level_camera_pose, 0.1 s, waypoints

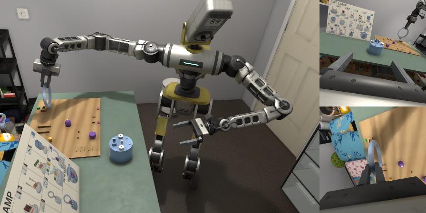R -521 601 1007, -26 96 -5, 94 27 20, 14. L 145 670 777, -96 21 -19, -20 1 98, 110. Base. Camera 798, 5 56 83, 100 -9 0
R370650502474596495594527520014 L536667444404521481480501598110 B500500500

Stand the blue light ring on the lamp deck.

R395647484475597495595526518000 L536667444404520481480499598110
